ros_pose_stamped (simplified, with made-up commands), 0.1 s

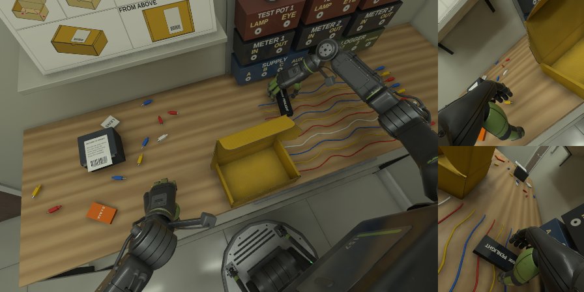R 538 -358 831, 0 -1 -100, 47 88 -1, 67, tips 15 6 125, 21 88 125, 4 88 125, -12 89 122, -27 89 109. L 394 193 923, 0 0 -100, -93 36 0, 70, tips 15 -4 125, 21 -90 125, 4 -89 126, -12 -90 121, -27 -91 109. Base. Camera 224 152 1539, 36 -23 -90, -57 -82 -1
right_pose: {position: {x: 0.5376, y: -0.3578, z: 0.8311}, orientation: {x: -0.242, y: -0.970, z: 0.003, w: 0.002}}
right_gripper: {position: 0.0674}
right_thumb: {thumb_x: 0.0150, thumb_y: 0.0057, thumb_z: 0.1248}
right_index: {index_x: 0.0209, index_y: 0.0880, index_z: 0.1254}
right_middle: {middle_x: 0.0038, middle_y: 0.0881, middle_z: 0.1253}
right_ring: {ring_x: -0.0125, ring_y: 0.0887, ring_z: 0.1218}
right_little: {little_x: -0.0274, little_y: 0.0886, little_z: 0.1094}
left_pose: {position: {x: 0.3944, y: 0.1926, z: 0.9226}, orientation: {x: 0.568, y: -0.823, z: -0.001, w: 0.002}}
left_gripper: {position: 0.0700}
left_thumb: {thumb_x: 0.0146, thumb_y: -0.0045, thumb_z: 0.1248}
left_index: {index_x: 0.0212, index_y: -0.0898, index_z: 0.1251}
left_middle: {middle_x: 0.0043, middle_y: -0.0891, middle_z: 0.1258}
left_ring: {ring_x: -0.0121, ring_y: -0.0897, ring_z: 0.1215}
left_little: {little_x: -0.0274, little_y: -0.0907, little_z: 0.1087}
base: {forward: 0.0000, left: 0.0000, turn_left: 0.000}

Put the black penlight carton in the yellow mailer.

right_pose: {position: {x: 0.5363, y: -0.3579, z: 0.8139}, orientation: {x: -0.242, y: -0.970, z: 0.004, w: 0.000}}
right_thumb: {thumb_x: 0.0150, thumb_y: 0.0062, thumb_z: 0.1248}
right_index: {index_x: 0.0209, index_y: 0.0882, index_z: 0.1254}
right_middle: {middle_x: 0.0038, middle_y: 0.0882, middle_z: 0.1253}
right_ring: {ring_x: -0.0125, ring_y: 0.0891, ring_z: 0.1218}
right_little: {little_x: -0.0276, little_y: 0.0912, little_z: 0.1087}
left_pose: {position: {x: 0.3941, y: 0.1928, z: 0.9227}, orientation: {x: 0.568, y: -0.823, z: 0.000, w: 0.001}}
left_gripper: {position: 0.0701}
left_thumb: {thumb_x: 0.0144, thumb_y: -0.0042, thumb_z: 0.1247}
left_index: {index_x: 0.0212, index_y: -0.0896, index_z: 0.1251}
left_ring: {ring_x: -0.0121, ring_y: -0.0899, ring_z: 0.1215}
left_little: {little_x: -0.0277, little_y: -0.0919, little_z: 0.1086}
base: {forward: 0.0000, left: 0.0001, turn_left: 0.000}
